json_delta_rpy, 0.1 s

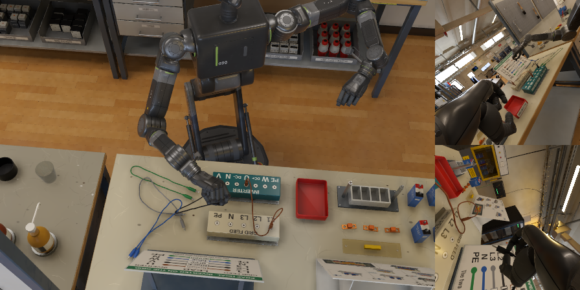R 632 -207 210, 76 4 -65, 37 80 48, 1, tips 18 36 106, 18 58 108, 7 45 62, -10 43 55, -22 42 51. L 358 351 251, 24 -35 -90, -52 74 -43, 10, tips 17 -29 106, 17 -65 108, 6 -43 74, -10 -40 66, -21 -39 60. Base. Camera 1291 -405 1716, -51 15 -85, 26 97 1

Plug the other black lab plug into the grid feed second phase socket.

{"right": {"position": {"x": 4.7, "y": 12.2, "z": -2.6}, "rotation": {"roll": -2.3, "pitch": -1.9, "yaw": 2.7}, "grip": 0.00}}
